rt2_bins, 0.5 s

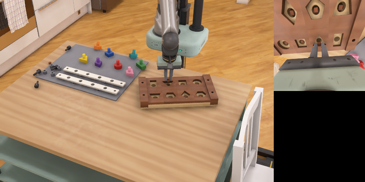R 483 186 69, -11 -5 -99, 47 -88 0, 12. Camera 1871 694 1098, -72 -35 -60, -43 90 -1

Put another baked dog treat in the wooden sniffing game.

0 126 128 118 126 128 130 233
